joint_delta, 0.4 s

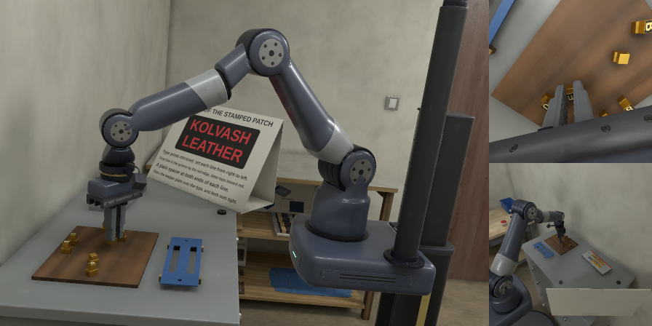R joints -21 51 64 0 64 -129, 591 203 994, 0 0 -100, 50 87 0, 11. Torso joints 587. Base. Camera 377 1059 1379, -5 -97 -23, -99 2 11

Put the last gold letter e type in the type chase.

R533466504503525533496 B500500500
